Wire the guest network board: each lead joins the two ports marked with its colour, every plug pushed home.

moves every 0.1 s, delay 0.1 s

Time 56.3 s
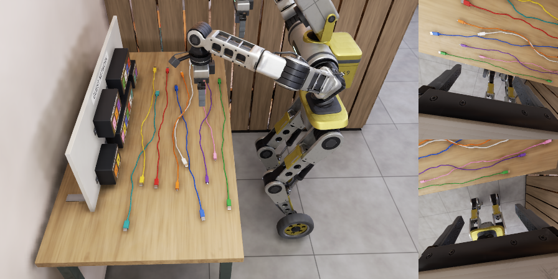C546 R527675575500600500491500600110e551632642 L491685485500600500491500600110e557646459

hold
R500497500 L500497500
R500490500e500491500 L500490500e500491500
R500482500e500482500 L500482500e500482500
R500477500e500478500 L500477500e500477500
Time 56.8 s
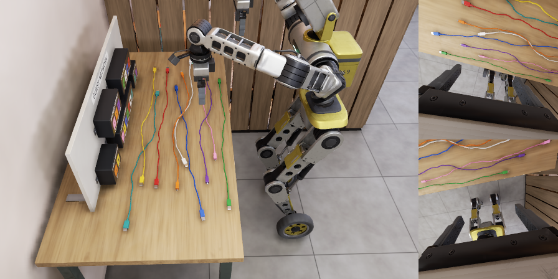C546 R527670575500600500491500600110e552628641 L491681485500600500491500600110e557642459

R500477500e500478500 L500477500e500478501
R500480500e500479500 L500480500e500479500
R500488500e500484501 L500488500e500485498
R500496500
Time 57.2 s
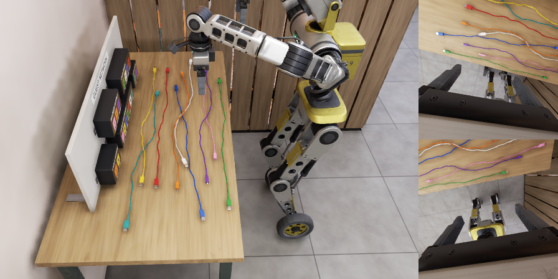C546 R527662575500600500491500600110e552620642 L491673485500600500491500600110e557633459

hold
hold
hold
hold
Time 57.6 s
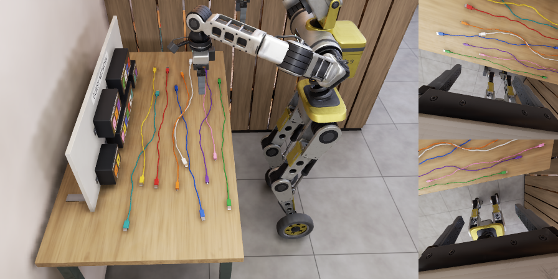C546 R527662575500600500491500600110e552620642 L491673484500600500491500600110e557633459

B500500504
B500500517
B500500535
L501500498 B500500550
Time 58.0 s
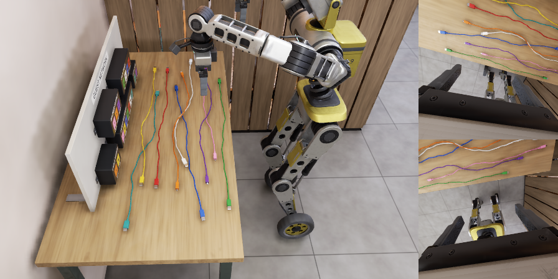C546 R526662569500600500484500599110e547620638 L497673476500600500484500599110e562633456

R500500498 B500500558
B500500557
B500500549
B500500533
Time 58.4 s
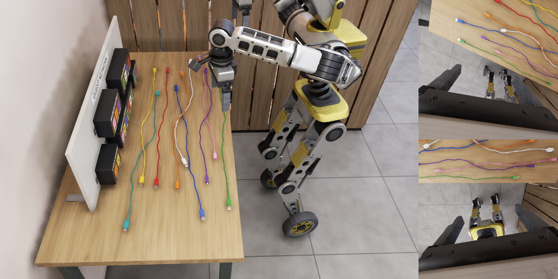C546 R525662556500600500470500595110e535620627 L510673460500600500470500595110e580633450

B501500514
R500500502 L499500502 B508500498
B520500488
L497501500 B535499481
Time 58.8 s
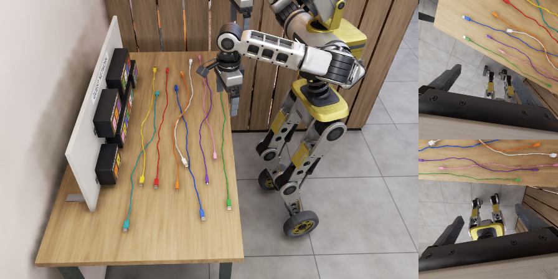C546 R523662555500600500469500595110e531620625 L508672459499600500469500595110e577633448

B547499475
L497501500 B555499471
B560499470
B560498470
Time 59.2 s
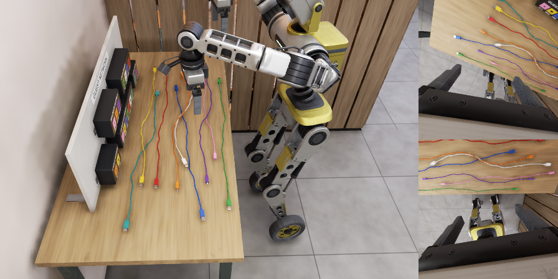C546 R500662555500600500477500597110e515620625 L478673461500600500477500597110e546633445

B556498471
B549499474
B538499480
B525499487
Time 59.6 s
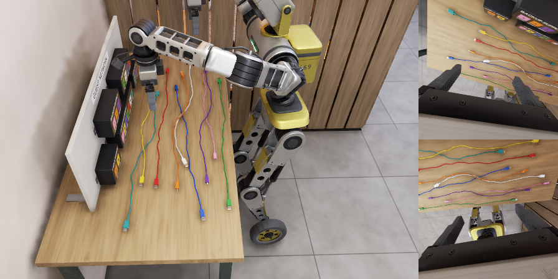C546 R479662558500600500485500599110e499620626 L449673465500600500485500599110e517633444

L503499499 B511500494
hold
hold
hold
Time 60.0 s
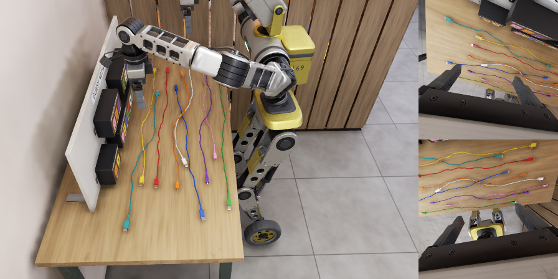C546 R477662558500600500486500599110e497620626 L446672466500600500486500599110e513633444

hold
R499500500
L500500500
hold
hold
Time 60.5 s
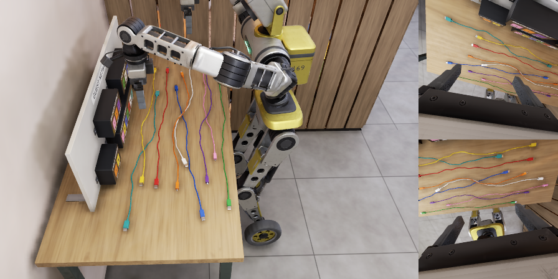C546 R477662558500600500486500599110e497620626 L446673466500600500486500599110e513633444

R496506504500503502460 L499505499500497502460
R492512508500506504460 L498510499499494504460
R489517512499509506460 L497515499499492506460
R486521515499511507460 L495518499499490507460
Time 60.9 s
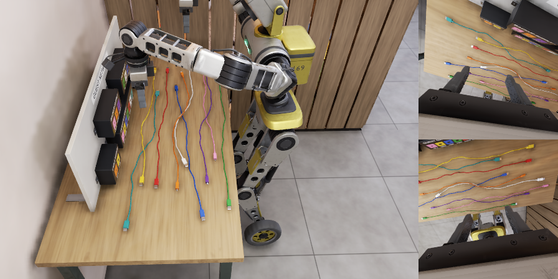C546 R473668562493600499496500600041e498621630 L445678465493600498476500597054e515634442

R484524518500513508471 L495521497498488508460
R482527520501515508500e505506515 L495524497497486508489
R481530522501516508500e505506513 L495526497497485508500
R480531524502516508500 L495527496497485507500
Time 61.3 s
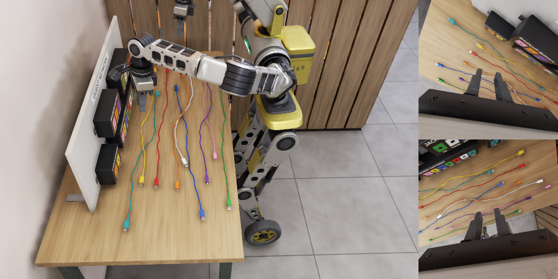C546 R466678570483599503516500599026e499624636 L443687464484598492459500591028e517636438

R480532525502517508500 L495528496497485507500
R479532525502517508500 L495529495496484507500e497509496
R480532525503517508500 L495528496496483507500e494509498
R480533525504517507500e490514505 L495528496495483506500e492508501
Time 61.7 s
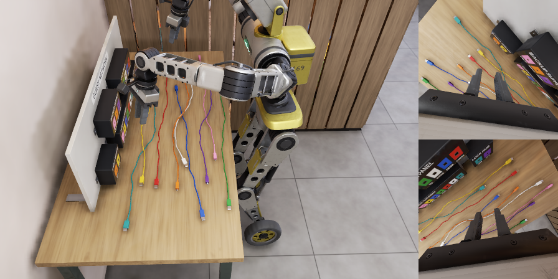C546 R457692580473596512540500592026e498628640 L441699462477596482438500579028e516640437

R480533525504518506500e486519505 L496528495495484505500e489511502
R480533526504518506500e484523505 L496529496495484505500e488513503
R480532526505518507500e484524505 L496529496495484505500
R481533526505517506500e483527504 L496529495494484505500e484512508
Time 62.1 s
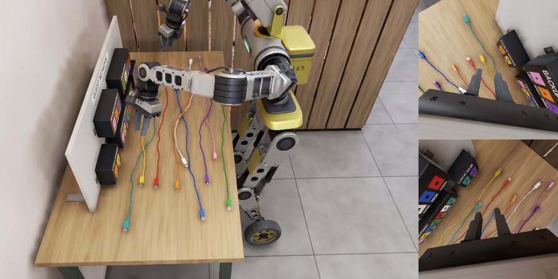C546 R448707591469592525563500577026e492638642 L439712460476592469421500561028e510644438

R481533527505517505500e484529503 L497528495494483505500e483517508
R481532526506518505500e485526500 L497528495493483504500e482517510
R482532526506518505500e485527498 L497528495493484503500e481514515
R482532526507517505500e485524495 L497528496493484503500e481517515
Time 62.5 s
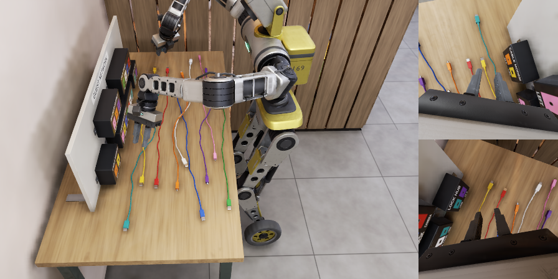C546 R439721603472587541582500558026e485650642 L438724458480587454408500540028e502651443

R482531526507516505500e486521492 L498527496493484503500e481523513
R483530524507516504500e486524491 L498526496492484503500e482523515
R485529523508516503500e487525490 L499525496492485502500e482520519
R486527523508515503500 L499524496492486502500
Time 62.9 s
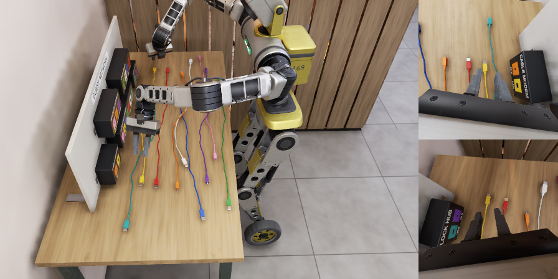C546 R432734614479580556593499536026e479660638 L437736456490580441401500517028e494660450

R487524520508513503500 L499522496492488501500
R489521517507512502500 L499519496493489500500e488521518
R491517514506509502500 L499515498494491500500e491522514
R493513511505507501500 L499511499495493500500e494518511
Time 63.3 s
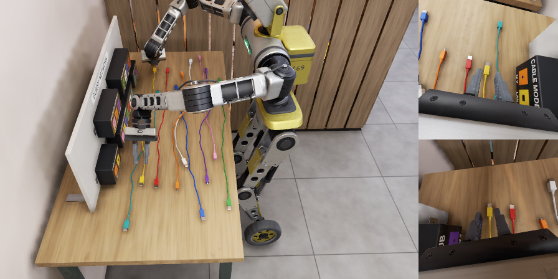C546 R426745622488572568599500517026e474667632 L436745455501572431400501499028e489669458

R496507506 L500506499e497511505
R499502502501501500500
L501499499499500500500
hold
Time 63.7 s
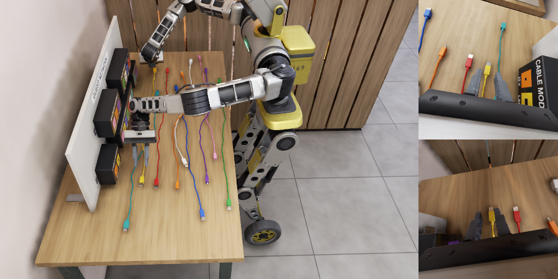C546 R426746623490571570599500515026e473669630 L437746455503571429400500497028e488672459

L499500500
hold
R500501500 L500501500
R500506499500503500500 L500507496
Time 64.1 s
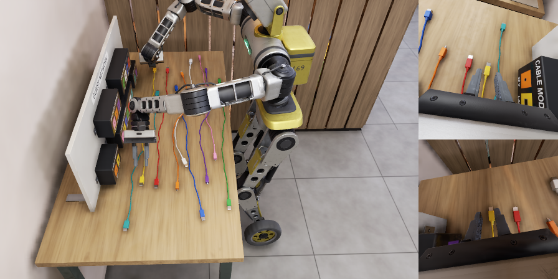C546 R426746623490571570599500515026e473669630 L436746455503571429400500497028e488672459

R501512499500506500500 L500514491500501501500
R501517500500507500500 L499520488
R502521502500506501500 L499522488501501500500
R501521503 L500520491
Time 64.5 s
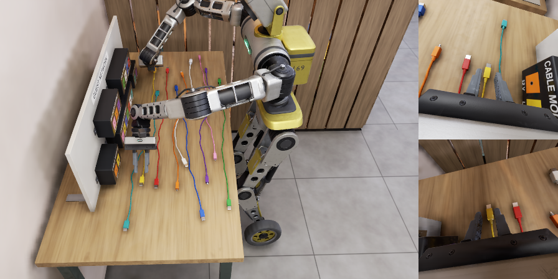C546 R426753623496571571600500506026e471674627 L436753450501571429400500498028e489677458

R500517504500501500500 L500516493
R500510503 L500508497
R500503501
L500500500
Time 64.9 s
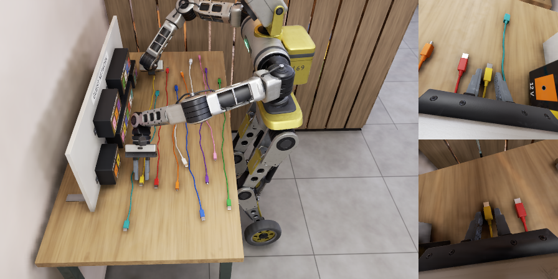C546 R426758624497571571600500505026e471677626 L436758448501571430400500498028e489679458

R500499500500500500474 L500500500500500500473
hold
R500500500
hold
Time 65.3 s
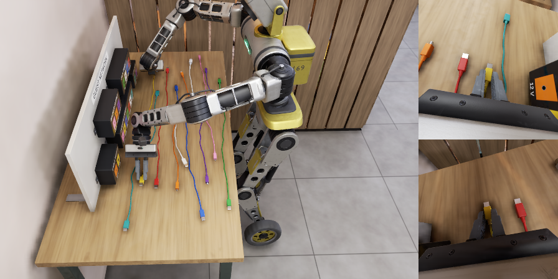C546 R426757624497571571600500505014e471677626 L436758448501571430400500498014e489679458

L500499500
R500496499 L500496500
R500490499 L500490501
R500482497 L500483503
R500477495 L500478504500501500500
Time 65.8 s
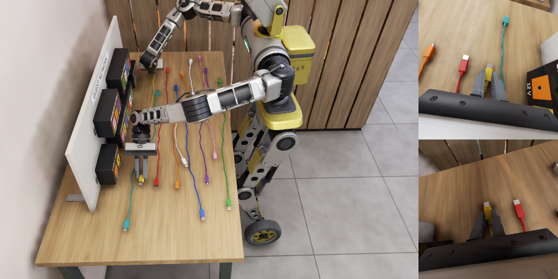C546 R426752623496571571600500505014e471675627 L436752449501571430400500498014e489677457

R500479489500497500500 L499479504500503500500
R500484482500494500500 L499483504500506500500
R500489474500490500500 L499489504500509500500
R500493468500488500500 L499493504500512500500
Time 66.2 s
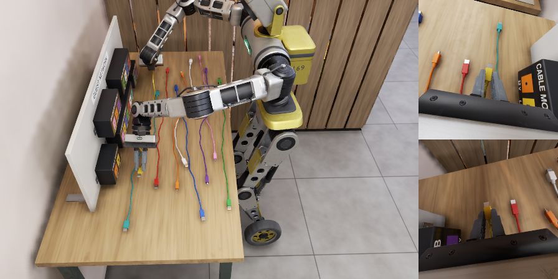C546 R427746615489571570599500516014e471670626 L436746451493571430400500509014e490671455

R500497464500486500500 L499497504499514500500
R500498460500484500500 L498499504500516500500e508499486
R500500457500483500500 L498500504500517500500e509502484
R501501455500482500500 L498501504500517500500e509497486
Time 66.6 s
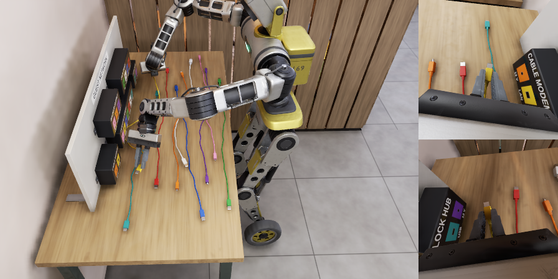C546 R427745597472570565592500539014e469669618 L435745453477571433406500533014e494669449

R501502454500481500500 L499501505500518500500
R502502454500481500500 L499502505500519500500e511500484
R502501452499481500500 L500502505500519500500e513503482
R503502451499481500500 L500502506500519500500e513502483
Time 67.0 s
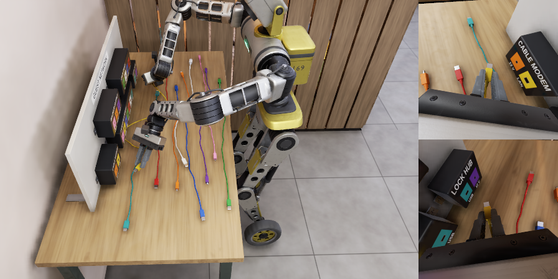C546 R428746576455571554577500564014e467669608 L435746455459571442419500558014e498669443

R503501451500481500500 L501500506500519500500
R504501451500481500500 L502501506500519500500
R505501451500481500500 L502501506500519500500
R506500451500480500500 L502500507500519500500e516501484
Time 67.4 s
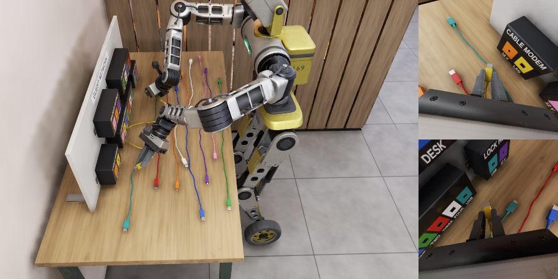C546 R430746557442570542559500581014e466669596 L435746457446571455436500577014e504668436

R506500451500480500500 L503500507500519500500e520506480
R506500451500481500500 L504501506501519500500
R506501451500481500500 L504501506501518500500e520505484
R506502453499481500500 L504502507500518500500e520509485
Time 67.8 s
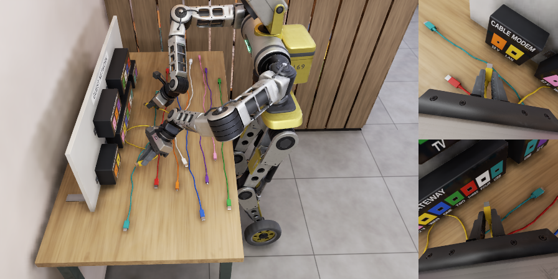C546 R433746536433570523533500595014e468670584 L437747460435571472460500592014e512670429

R505500455499483500500 L503500507500517500500e519508486
R504500457500484500500 L502500507500516500500e517508488
R503502460500485500500 L500502506500515500500
R499502465500486500500 L498502506500513500500
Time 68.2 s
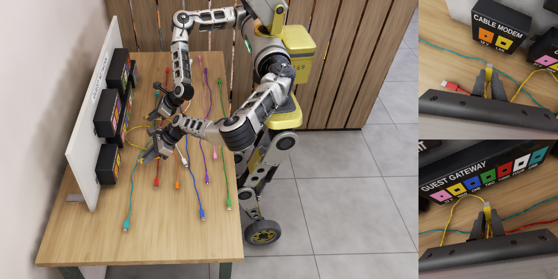C546 R435747515429571504506500600014e470671576 L437747464430571490486500599014e520673424

R494500471500489500500 L493500505500511500500e503502498
R489501478499492500500 L487501504500508500500e498505500
R479501487499495500500 L478501501500504500500
R472500496 L472500500
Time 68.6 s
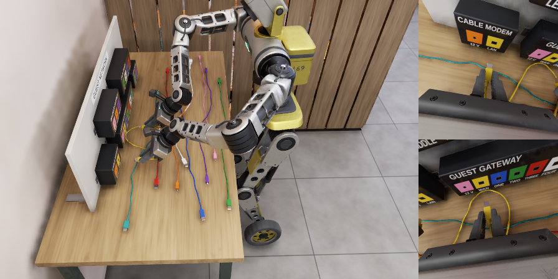C546 R428747507429571497495500600014e471673572 L430747465429571497496500600014e519674425

R474499500500500500500 L475499500
R482500500 L482499500
R492500500 L491499499
R498500500
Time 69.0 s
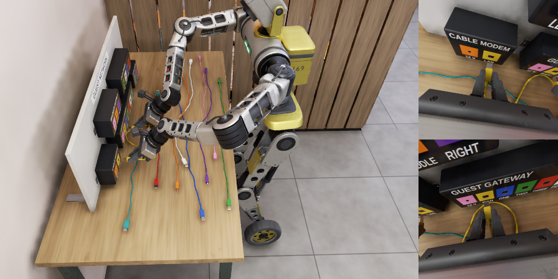C546 R422747507429571497496500600014e471674572 L424747464430571497496500600014e513674428

hold
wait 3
L496501500
L492502500
L491502500
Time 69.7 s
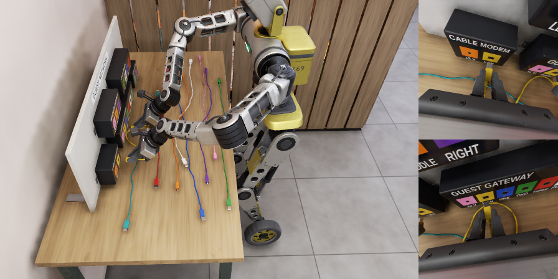C546 R422747507429571497496500600014e471674572 L423747464429571497496500600014e512674429

L493501500
L494500500
R499500500 L493500500
R495501500 L491500500500500501500
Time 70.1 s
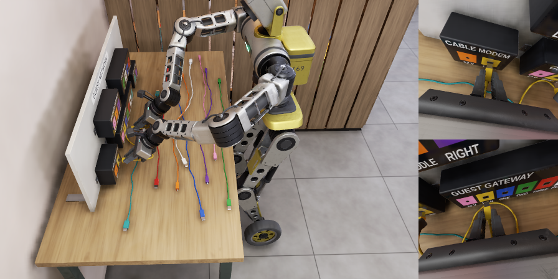C546 R422747507429571497496500600014e471674572 L419748464429571497496500600014e510674430

R492502500 L489500500500500502500
R491501500 L487499499
R492501500 L485499499500500502500
R492501500 L482499499
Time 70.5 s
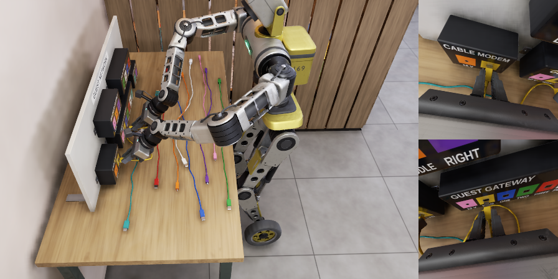C546 R419747507429570497496500600014e472675571 L418748464429571497495500600014e509674432

R491502500 L481499499
R489502500500500500500 L482499499500501504500
R487502501500500501500
R484502502500500502500 L490500499500500503500
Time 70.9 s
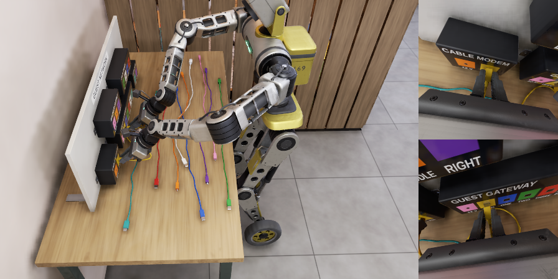C546 R417747507429570497495500600014e472676571 L416748464430571497496500600014e508674432

R482501502 L495500500500500502500
R481501503500500502500 L498500500500500501500
R481501504 L499500501
R480501504
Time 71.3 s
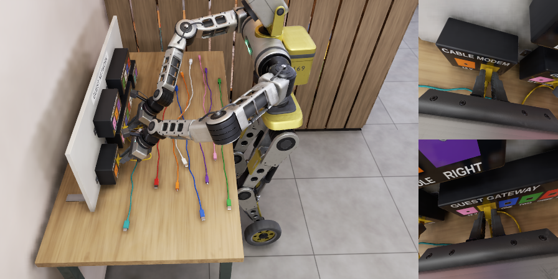C546 R415747507429571496495500600014e472677571 L416748464430571497496500600014e508674432

L499500501
R485500503500501503500
R491501502500501502500
R493501501
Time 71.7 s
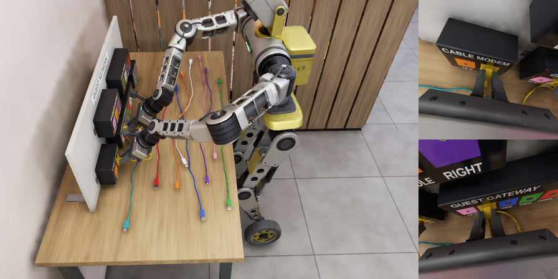C546 R415747507430571497495500600014e472676571 L416748464429571497496500600014e509674432

R495501501
R495501500500500501500
hold
hold
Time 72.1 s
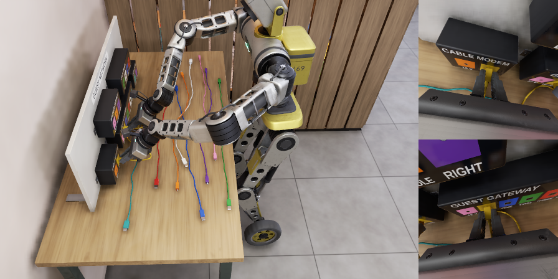C546 R415747507430571497495500600014e472676571 L416748464430571497496500600014e509674432

R499501500500500500500
hold
hold
hold
R500500500
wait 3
R500500500500500500512 L499500500500500501512
